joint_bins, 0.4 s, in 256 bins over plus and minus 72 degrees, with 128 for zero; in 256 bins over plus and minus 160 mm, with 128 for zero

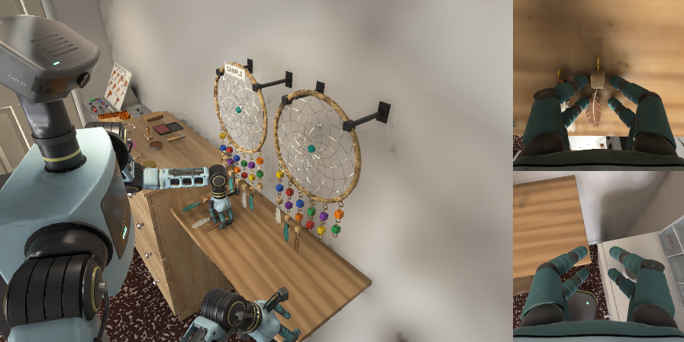R joints -6 40 -26 133 10 -70 125, 436 -174 163, 63 12 -77, 19 -98 0, 29, tips 19 -22 131, 19 23 131, -19 22 131, -19 -22 131. L joints -8 37 0 95 36 -86 116, 370 399 16, 0 0 -100, 39 -92 0, 28, tips 18 22 131, 19 -22 131, -19 -22 131, -19 22 131. Torso joints 866. Base. Camera 269 -566 874, 21 82 -54, 97 -25 -1

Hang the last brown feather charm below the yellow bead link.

128 128 128 128 128 128 128 67 128 128 128 128 128 128 128 128 128 128 128 128 128 128 128 128 128 128 128 38 128 123 128 128 133 128 128 133 128 128 124 128 128 128 128 128
